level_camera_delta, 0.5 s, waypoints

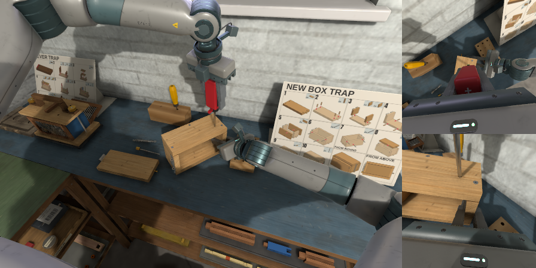R 41 598 570, -45 50 74, 86 1 52, 19. L 30 380 529, 11 97 20, 76 5 -65, 42. Base. Camera 636, -3 70 71, 100 4 0

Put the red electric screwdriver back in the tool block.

R502510500497500497481 L499495499505500508491 B500500500
